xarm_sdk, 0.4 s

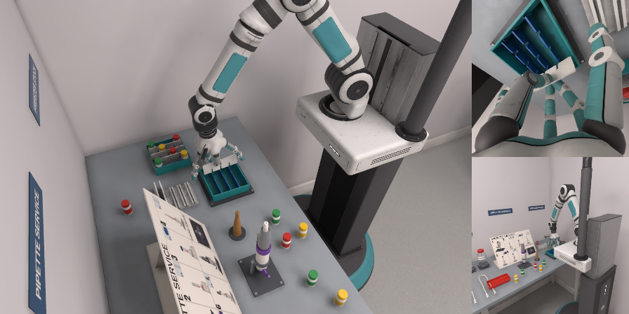R 475 -93 94, -14 -5 -99, 1 -100 5, 1, tips 0 -7 145, 89 -29 145, 7 7 147, -6 7 147, -89 -29 145. Base. Camera 730 696 947, -27 -65 -71, -92 39 0
arm.set_servo_cartesian([474.8, -93.0, 93.7, 177.1, 8.1, 0.1])
arm.set_gripper_position(7)
arm.move_thumb(0.0, -7.5, 145.3)
arm.move_index(89.4, -29.4, 145.5)
arm.move_middle(6.6, 6.7, 146.9)
arm.move_ring(-5.5, 7.0, 147.5)
arm.move_little(-89.4, -28.9, 145.3)
base.move(0.0, 0.0, 0.0)

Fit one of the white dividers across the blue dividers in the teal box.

arm.set_servo_cartesian([475.5, -92.2, 85.7, 176.0, 8.3, -0.1])
arm.set_gripper_position(0)
arm.move_thumb(0.0, -0.6, 142.1)
arm.move_index(89.3, -29.4, 145.5)
arm.move_middle(0.3, -1.0, 141.1)
arm.move_ring(2.1, -1.0, 141.0)
arm.move_little(-89.1, -28.7, 145.4)
